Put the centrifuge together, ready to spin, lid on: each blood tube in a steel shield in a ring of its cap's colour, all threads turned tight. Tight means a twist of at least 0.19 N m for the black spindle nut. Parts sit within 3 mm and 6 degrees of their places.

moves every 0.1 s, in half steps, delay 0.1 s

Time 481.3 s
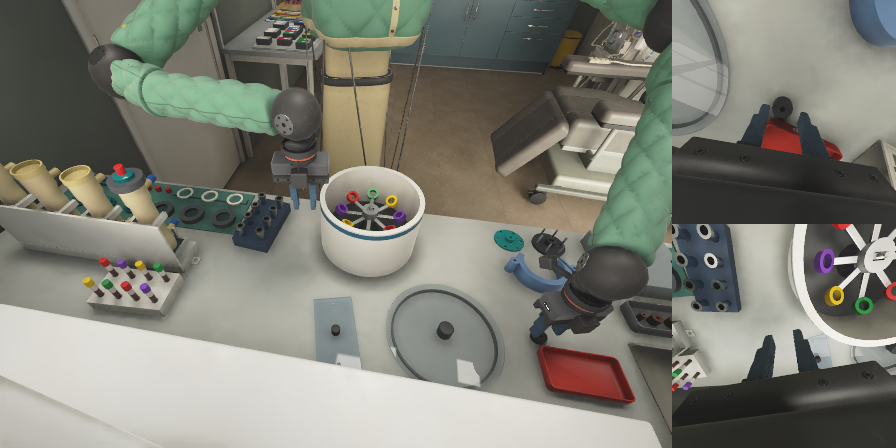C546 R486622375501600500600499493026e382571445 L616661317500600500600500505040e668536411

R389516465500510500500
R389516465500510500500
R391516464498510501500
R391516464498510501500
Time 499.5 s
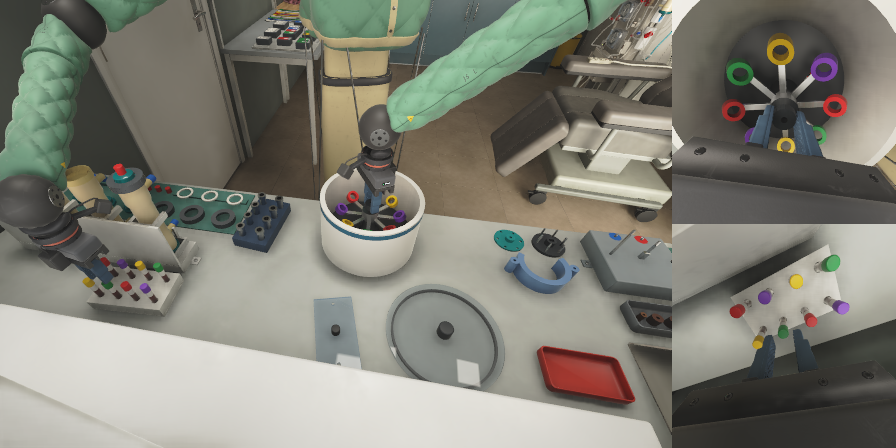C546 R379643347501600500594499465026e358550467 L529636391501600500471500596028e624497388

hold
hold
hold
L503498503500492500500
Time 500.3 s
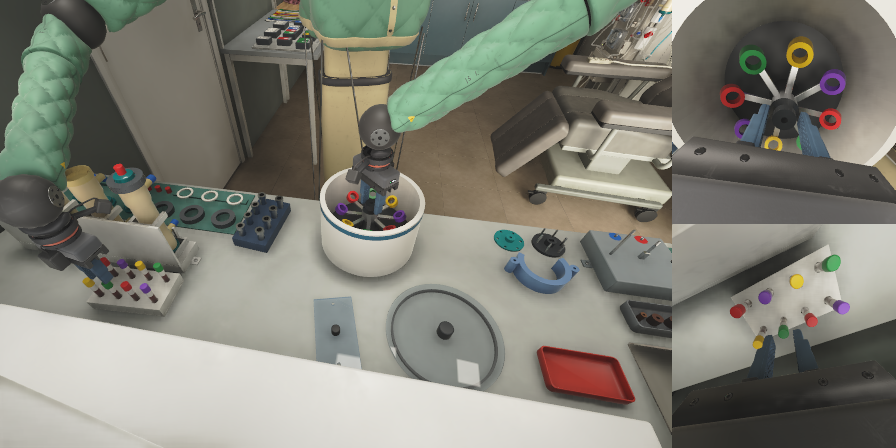C546 R379643347501600500594499465026e358549467 L529636390500600500428500569040e628502388

L503498503500382500500
L501498502499382498500
L500498503500382500500e519546507
L500498503498380501500
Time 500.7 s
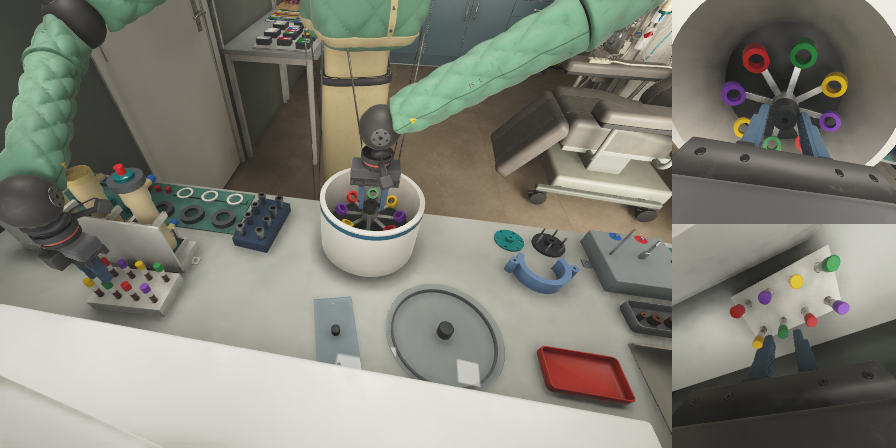C546 R379643347501600500594499465026e358550467 L529636390500600500400500492040e633510390

L503498503498384501500e518542509
L503498503500384500500
L503498500500380500500
L503498503500382500500e515548511
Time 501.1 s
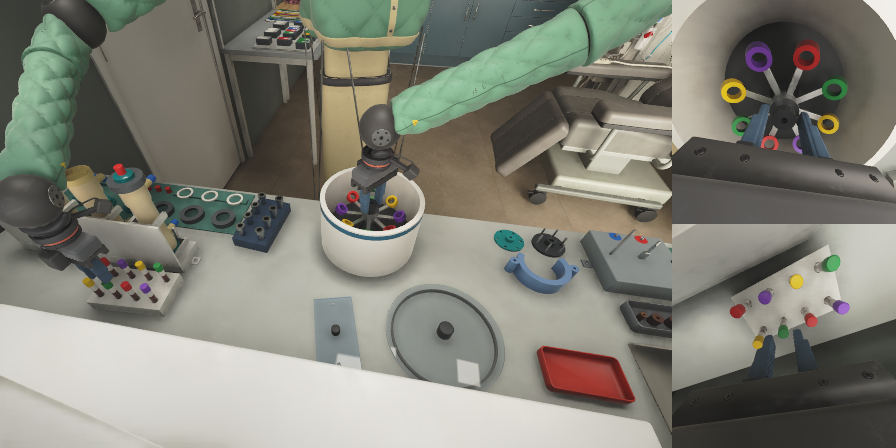C546 R379643347501600500594499465026e358550467 L529636390500600500431500428040e637515392

L501498504500382500500
L501496502499382498500
L503500503499382498500e512552514
L501498502498382501500
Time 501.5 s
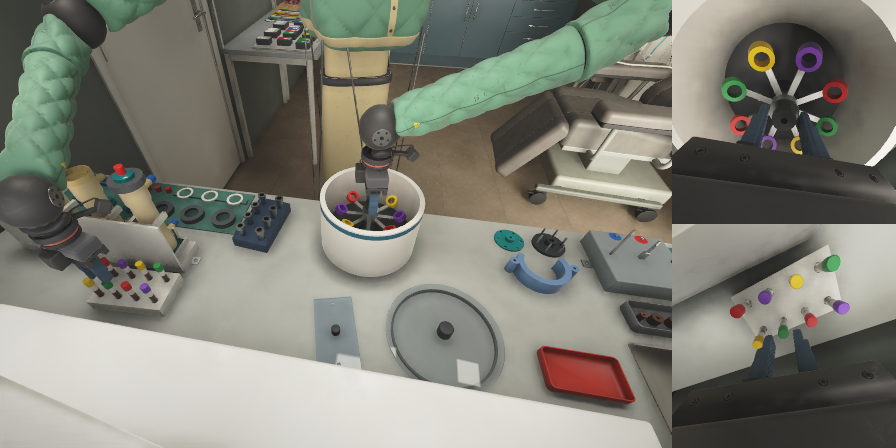C546 R379643347501600500594499465026e358550467 L529636390501600500508500400040e642525395

L501498502498382501500e511550517
L503498503500380500500
L501498502500384500500e506550516
L501498502500382500500
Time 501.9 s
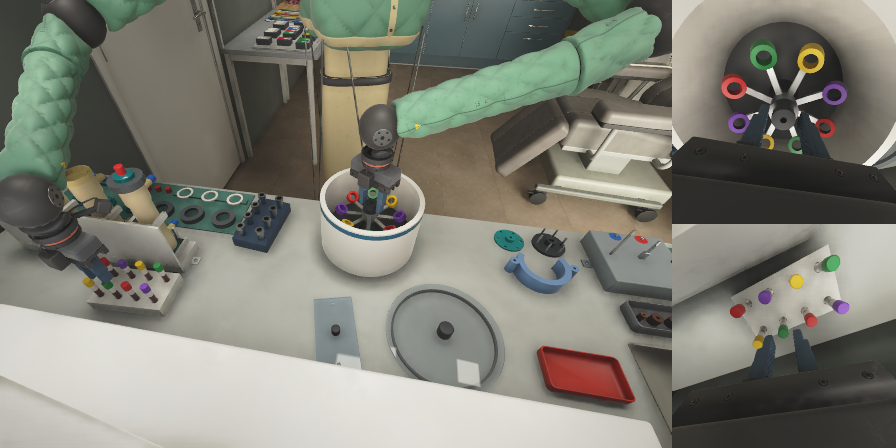C546 R379643347501600500594499465026e358550467 L529636390501600500586500448040e647537400

L501498502498384501500e505550519
L501498504498380501500
L501498504498382501500e502552522
L503498503500384500500
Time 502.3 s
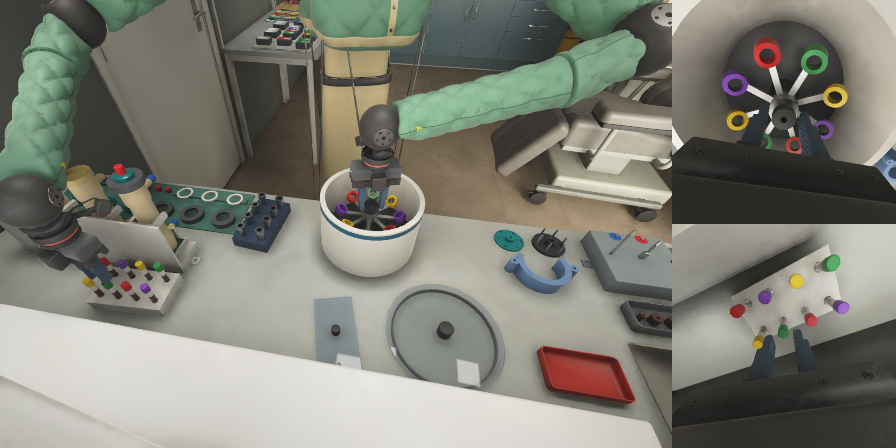C546 R379643347501600500594499465026e358550467 L529636391500600500598500518040e650545403

L503496500499382498500e501554523
L503498503500390500500
L501498502500428500500
L501498502500472500500
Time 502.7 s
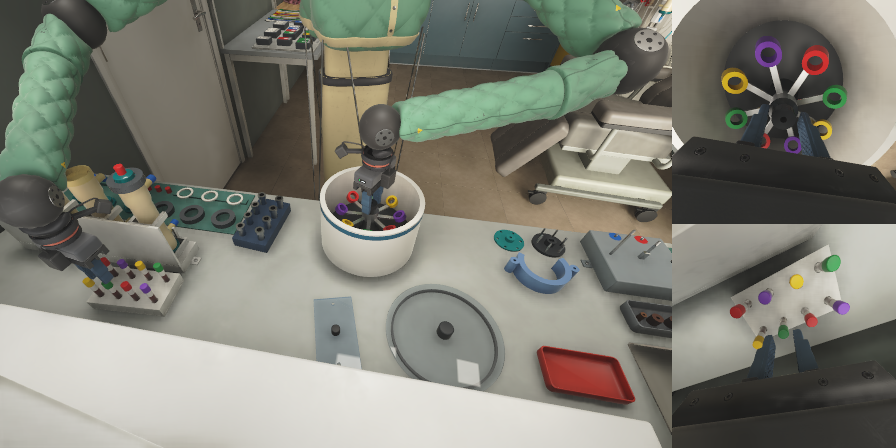C546 R379643347501600500594499465026e358550467 L529636391500600501554499584040e652557410

hold
L501498504498500501460
hold
hold
